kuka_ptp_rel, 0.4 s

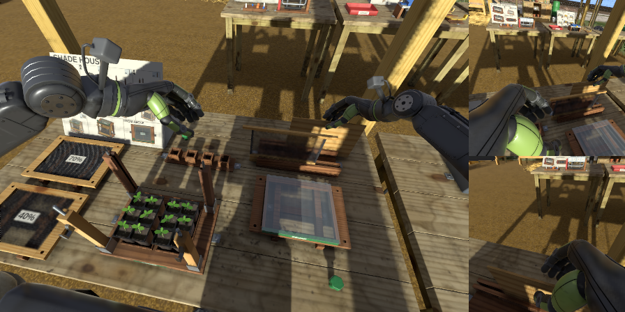R joints 71 37 -71 60 95 -43 23, 674 -180 154, -3 60 -80, 100 1 -3, 30, tips 15 25 124, 21 69 125, 4 69 126, -13 70 122, -28 72 109. L joints 46 72 -31 132 80 -56 71, 419 166 310, 2 -69 -72, -100 -2 -1, 42, tips 15 -18 124, 21 -75 126, 3 -76 125, -13 -76 122, -28 -78 110. Torso joints 462. Base. Head 11 50. Camera 99 15 607, 63 12 -76, 19 -98 0

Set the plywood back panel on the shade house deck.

R: PTP_REL {A1 -0.30, A2 0.01, A3 -1.64, A4 -0.39, A5 1.47, A6 1.63, A7 -0.99}
R: GRIP(30.0)
L: PTP_REL {A1 -0.04, A2 0.04, A3 0.00, A4 0.05, A5 -0.03, A6 0.04, A7 0.03}
L: GRIP(42.3)
